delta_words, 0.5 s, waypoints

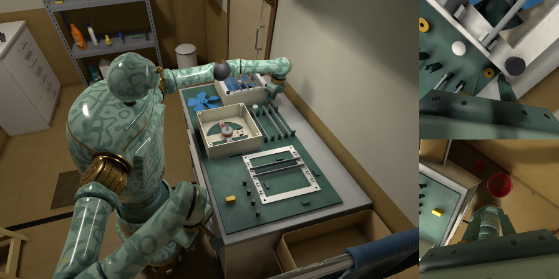R -64 663 246, 0 100 0, -53 0 -85, 38. L 295 787 1019, -10 99 10, 71 0 70, 40. Base. Camera 1659, -3 73 68, 100 4 0

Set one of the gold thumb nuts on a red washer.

R right 0 L right 1 down 24 tipaway 0 B499500500
